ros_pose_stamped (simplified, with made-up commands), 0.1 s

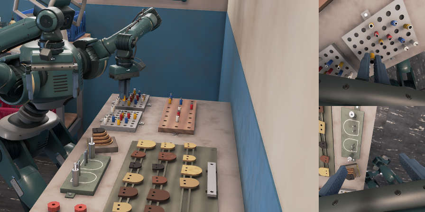R 397 -398 247, 0 0 -100, -71 -71 0, 110. L 328 75 104, -1 1 -100, -38 -92 0, 10. Base. Camera 1211 -1290 640, -44 83 -33, 88 48 4
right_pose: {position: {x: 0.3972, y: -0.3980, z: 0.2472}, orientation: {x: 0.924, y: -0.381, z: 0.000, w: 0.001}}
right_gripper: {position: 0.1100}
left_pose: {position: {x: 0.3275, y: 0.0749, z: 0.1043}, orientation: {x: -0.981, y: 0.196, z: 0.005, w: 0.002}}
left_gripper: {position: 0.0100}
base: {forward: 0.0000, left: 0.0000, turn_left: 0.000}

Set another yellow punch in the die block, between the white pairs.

right_pose: {position: {x: 0.3971, y: -0.3982, z: 0.2470}, orientation: {x: 0.924, y: -0.382, z: 0.000, w: 0.001}}
left_pose: {position: {x: 0.3034, y: 0.0416, z: 0.0993}, orientation: {x: -0.981, y: 0.196, z: 0.006, w: 0.000}}
left_gripper: {position: 0.0070}
base: {forward: -0.0002, left: 0.0001, turn_left: 0.000}
